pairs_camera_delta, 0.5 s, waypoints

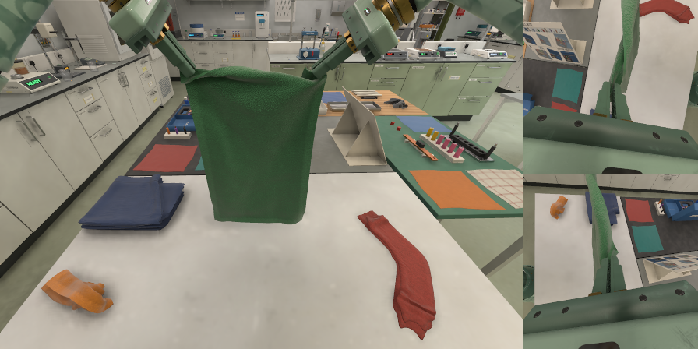R 114 -207 415, -67 39 63, -1 -85 52, 3. L -144 -208 410, 46 47 75, 0 85 -53, 5. Base. Head 0 38. Camera 1438, 0 -79 -62

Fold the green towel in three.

R: position x=+1 y=+17 z=+11 rotation rx=-0.7 ry=-6.1 rz=+4.0 grip=-3 | L: position x=+0 y=+20 z=+12 rotation rx=-0.9 ry=+0.2 rz=+0.1 grip=-1 | base forward=+0 left=+0 turn_left=+0.0 | head pan=+0.0 tilt=+0.1
